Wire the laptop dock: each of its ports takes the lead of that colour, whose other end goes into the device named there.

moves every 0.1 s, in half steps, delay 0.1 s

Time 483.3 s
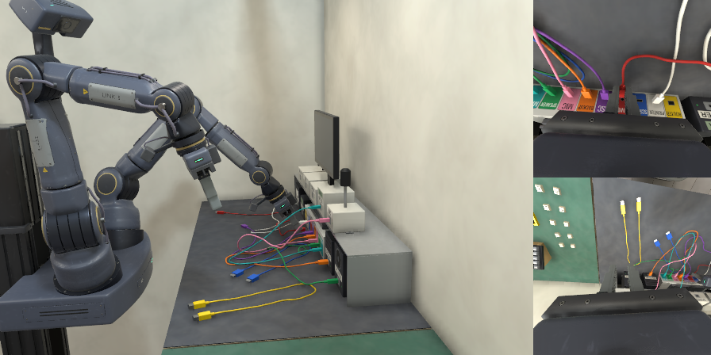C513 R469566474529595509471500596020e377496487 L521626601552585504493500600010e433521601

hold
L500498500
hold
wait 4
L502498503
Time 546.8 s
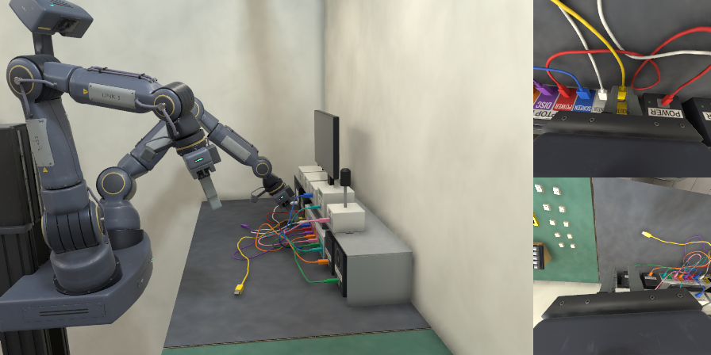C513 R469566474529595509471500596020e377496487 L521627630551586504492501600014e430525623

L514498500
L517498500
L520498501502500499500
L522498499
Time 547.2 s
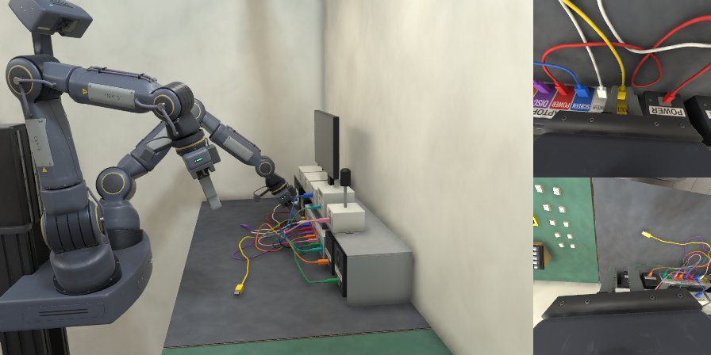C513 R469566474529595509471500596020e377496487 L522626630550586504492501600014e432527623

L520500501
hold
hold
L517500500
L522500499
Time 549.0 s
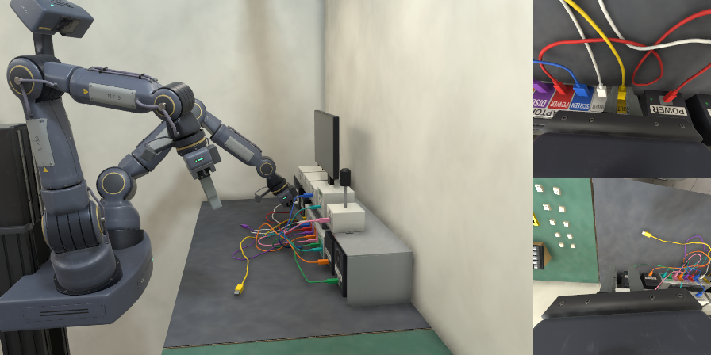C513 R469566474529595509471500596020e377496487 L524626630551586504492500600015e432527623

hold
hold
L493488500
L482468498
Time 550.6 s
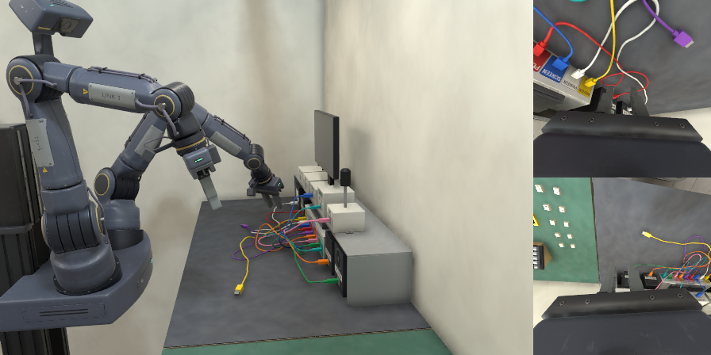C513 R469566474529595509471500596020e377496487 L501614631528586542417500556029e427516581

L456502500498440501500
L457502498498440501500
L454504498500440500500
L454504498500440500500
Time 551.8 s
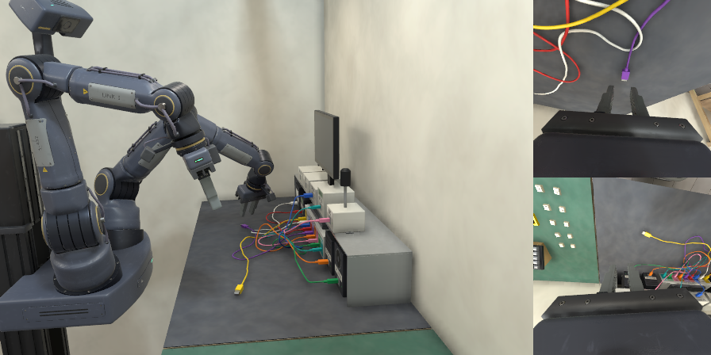C513 R469566474529595509471500596020e377496487 L474620629471586541418500443029e435528568

hold
hold
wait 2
L500510500500502500500
L500522500500506500500
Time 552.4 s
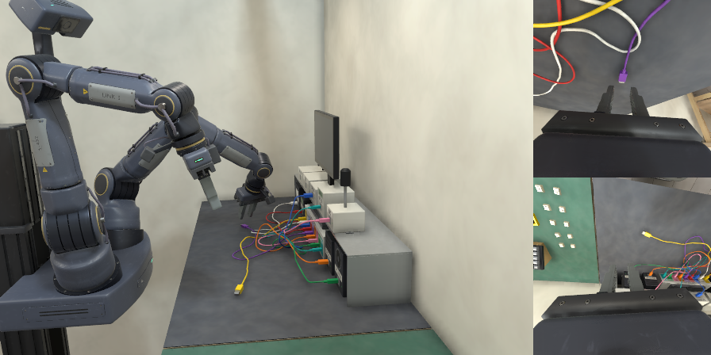C513 R469566474529595509471500596020e377496487 L473621629471586541419500442029e435529568

L498530501498508501500
L500530503499508498500
L498526501
L497522500
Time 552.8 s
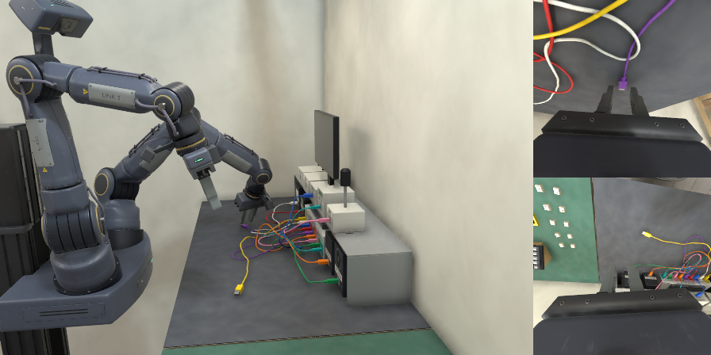C513 R469566474529595509471500596020e377496487 L473626629472586542416500445029e437531568

L498516501500500500500
L498510501
L500504500
hold
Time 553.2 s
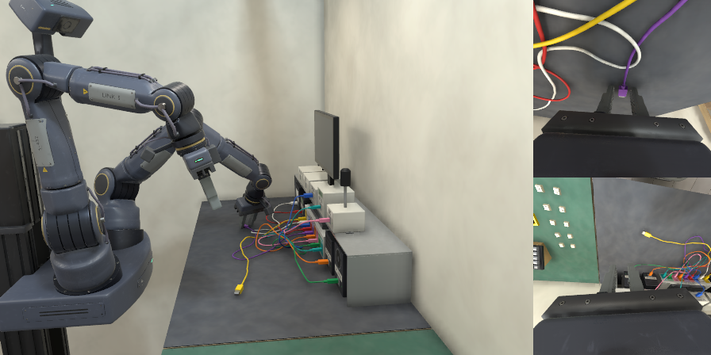C513 R469566474529595509471500596020e377496487 L473631629473587542416500446029e438533567

hold
L498500501500500500471
hold
hold
hold
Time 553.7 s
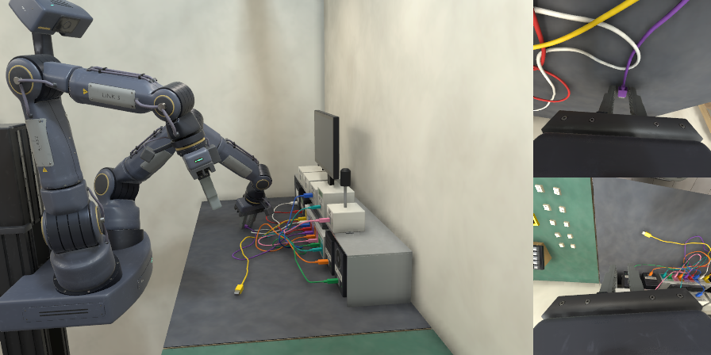C513 R469566474529595509471500596020e377496487 L473631629473586542416500446017e438533567

hold
hold
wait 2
L498476501
L498452501500504500500
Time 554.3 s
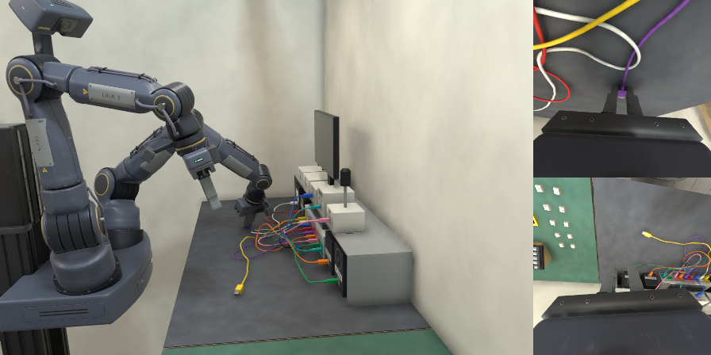C513 R469566474529595509471500596020e377496487 L474630629473586542416500446015e438533567

L497436500500522500500
L500434500500540500500
L500436500503552500500
L503442500503558500500
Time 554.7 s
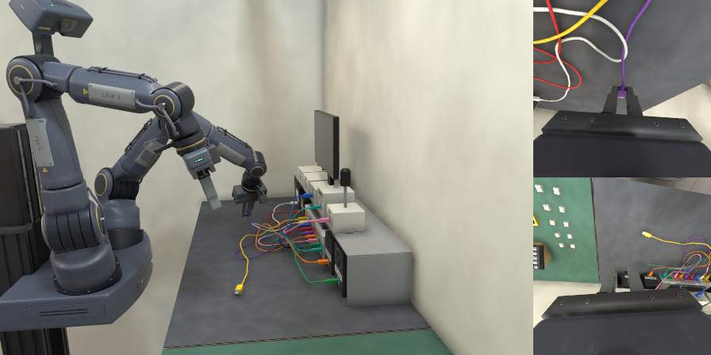C513 R469566474529595509471500596020e377496487 L474618629482587547407500463015e431524567

L509448499503558500500
L516454498503556500500
L526460499503558500500
L533466499503558500500
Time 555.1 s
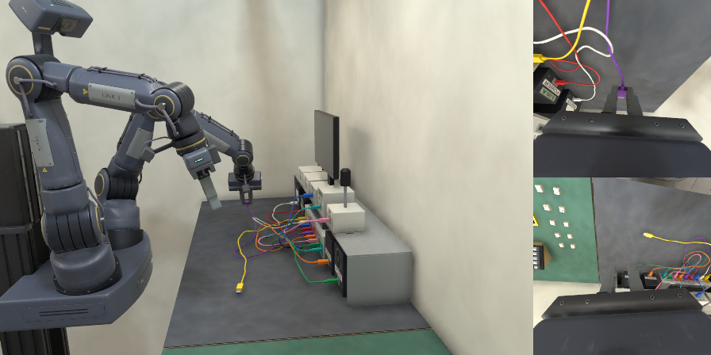C513 R469566474529595509471500596020e377496487 L476607628502585552400500504015e419514568

L538468498502558499500
L539472499502558499500
L542474500502558499500
L543476499502558499500
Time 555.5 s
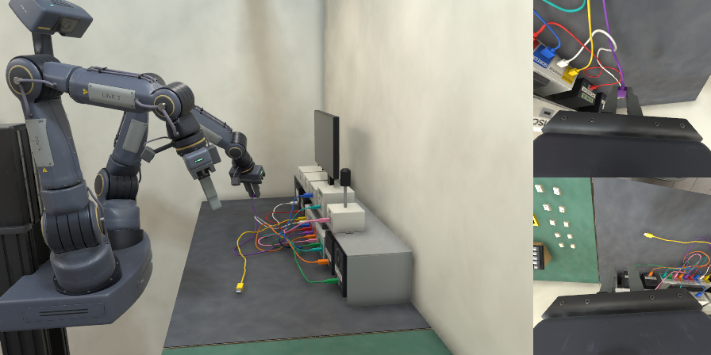C513 R469566474529595509471500596020e377496487 L485601628524585548411500546015e411507576

L542478497500556497500
L544480496500558497500
L547482497500558497500
L547484497502558499500
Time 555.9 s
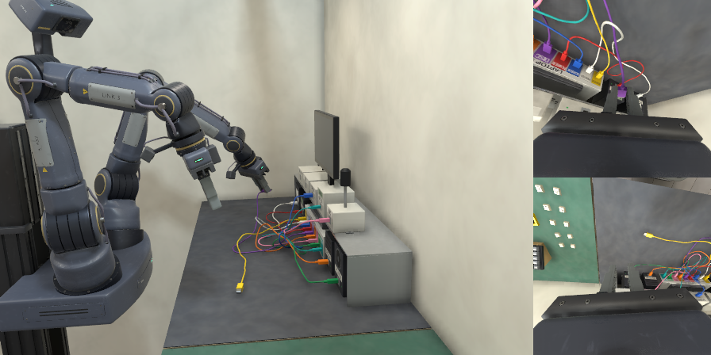C513 R469566474529595509471500596020e377496487 L493598627540584536433500574015e407503589

L551486496502558499500
L553488495500556497500
L554488496500554497500
L549490497500546497500
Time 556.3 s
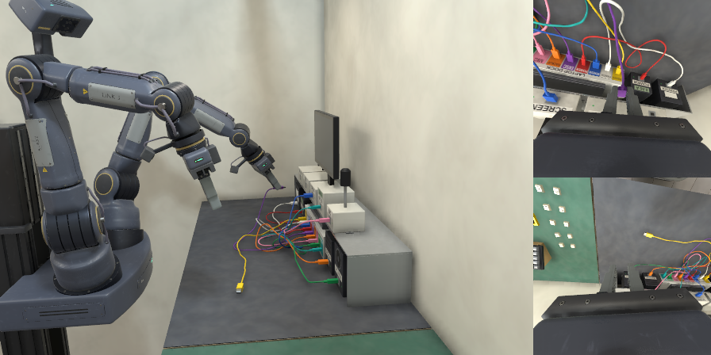C513 R469566474529595509471500596020e377496487 L505595626553583515473500596015e408504607

L546494499499532498500
L542498500499518498500
L530498501
L519498499
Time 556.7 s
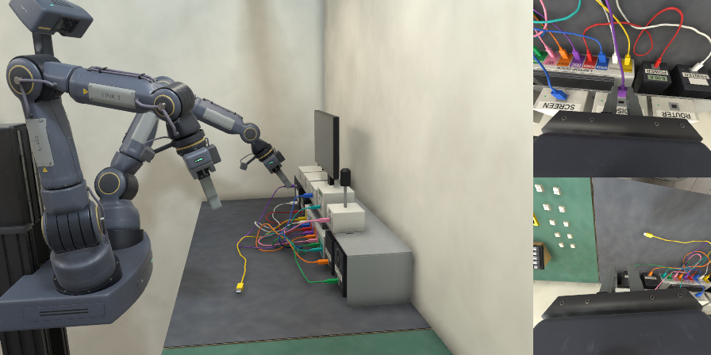C513 R469566474529595509471500596020e377496487 L514594626556583504492500600015e412509617

L510498500
L507500500
L506498501
L504498499
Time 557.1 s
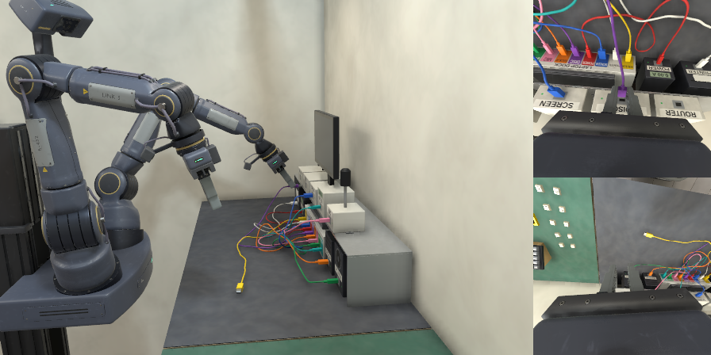C513 R469566474529595509471500596020e377496487 L518594626556583504493500600015e414510617

hold
L500498500
hold
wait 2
L508500504500502500500
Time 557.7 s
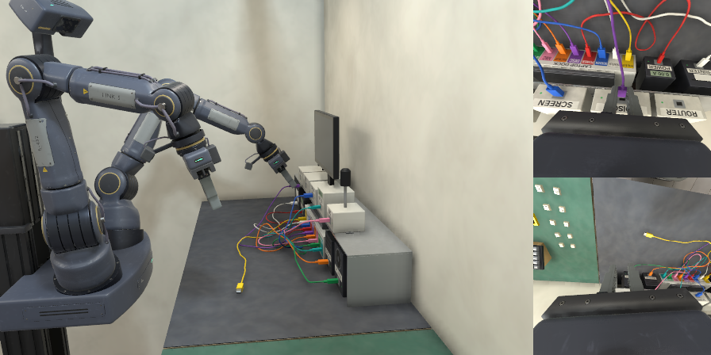C513 R469566474529595509471500596020e377496487 L518594626556583504493500600015e415511617

L516500508
L517500507
L514498502502500499500
L513498501
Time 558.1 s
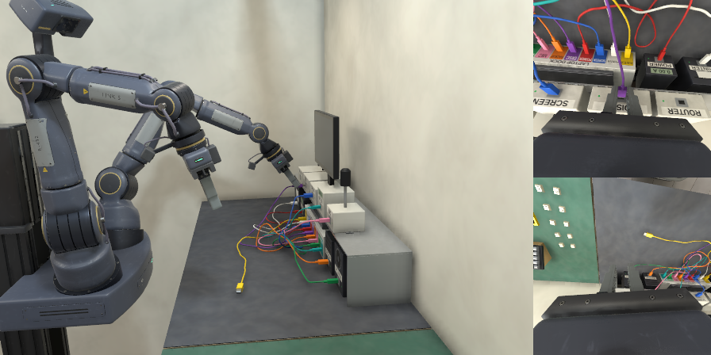C513 R469566474529595509471500596020e377496487 L522594628556583503493500600015e417512618

L514498500
L516498501500500500500
L521498502
L524498503
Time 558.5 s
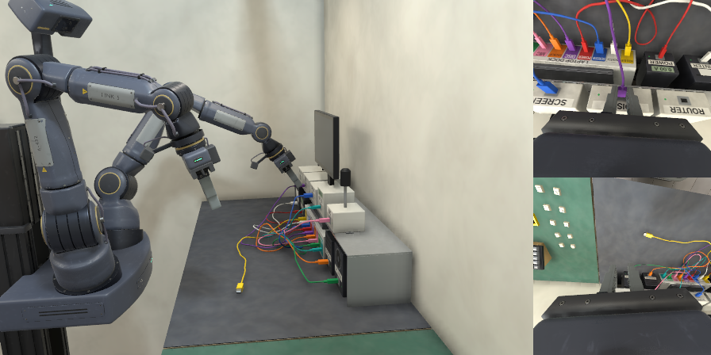C513 R469566474529595509471500596020e377496487 L523594628555583504494500600015e420514617

L521498502
L523498501
hold
hold
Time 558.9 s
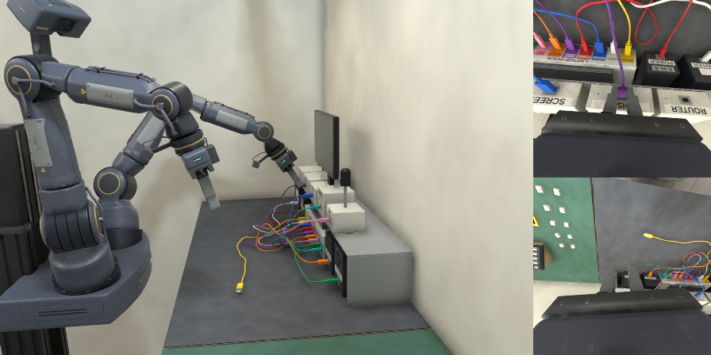C513 R468566474530595509471500596020e377496487 L524594628554584504493500600015e421515617

L508498501
L496498501
L494498499
L494498499
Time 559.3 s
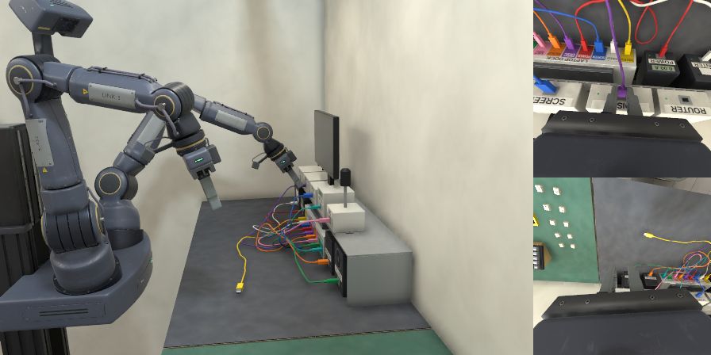C513 R469566474529595509471500596020e377496487 L524594628556583504493499600015e420514617

hold
hold
L496498498500500500510
L496498498500500500509
hold
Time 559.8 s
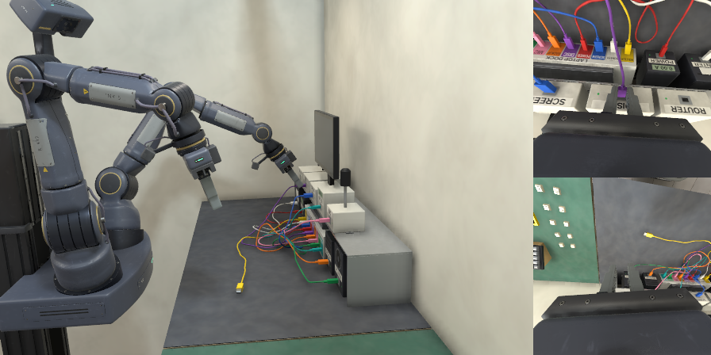C513 R469566474529595509471500596020e377496487 L524594628556583504493499600015e420513617

hold
hold
L498498501
L487494499
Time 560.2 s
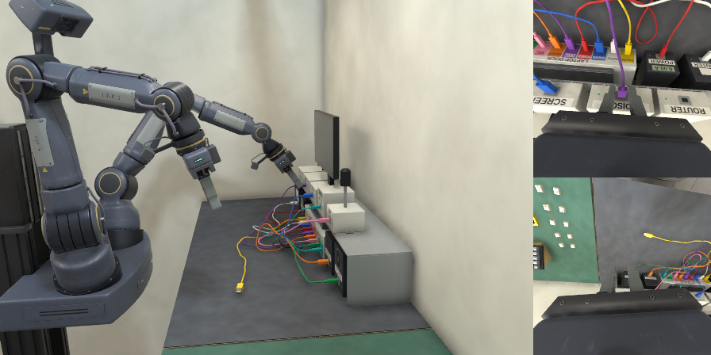C513 R469566474529595509471500596020e377496487 L524594628556583504493499600024e419513617

L465484495
L439472487500504500500
L419462472500510500500
L413460456500518500500
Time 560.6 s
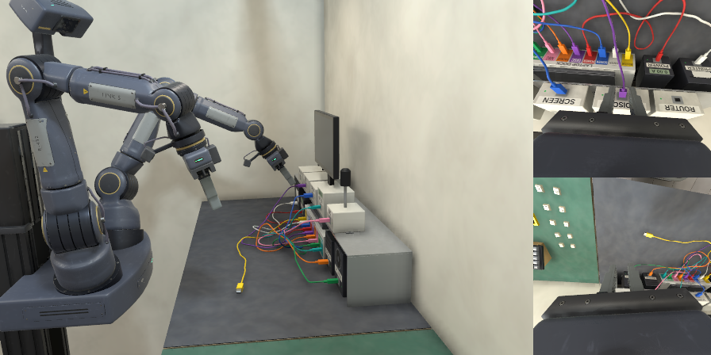C513 R469566474529595509471500596020e377496487 L515590626556583503495499600024e413510617

L414460441500526503500
L425464428500532503500
L436468416500536503500
L444474407500538503504
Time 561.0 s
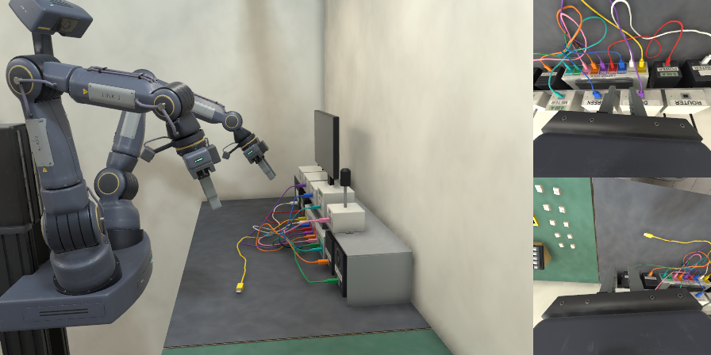C513 R469566474529595509471500596020e377496487 L499582613555583493514499599024e396503619

L453482399500540503500
L462492397501540502500
L469498394501542502500
L476506397500544503500
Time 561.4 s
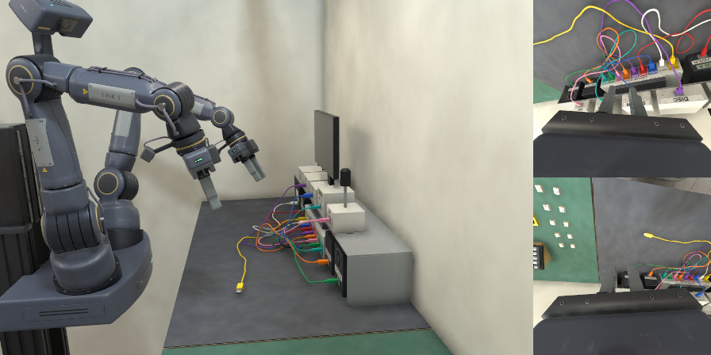C513 R469566474529595509471500596020e377496487 L490580592550584478541499591028e389501620

L481512393500546503500
L487516394501544502500
L489518395501544502500
L489524395501544502500
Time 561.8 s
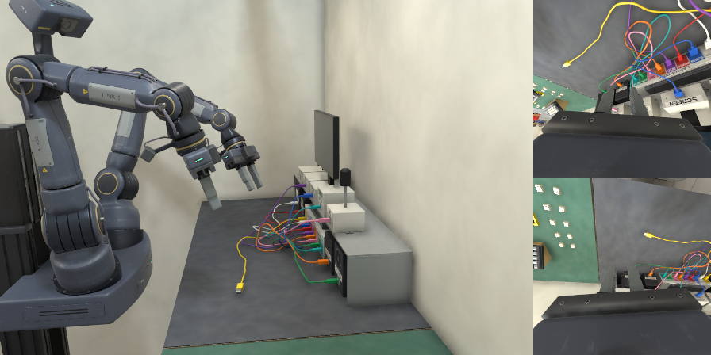C513 R469566474529595509471500596020e377496487 L487582573541585466565499576028e395502618

L491526401500544500500
L488528400500544500500
L488532400501544502500
L485538403501542502500
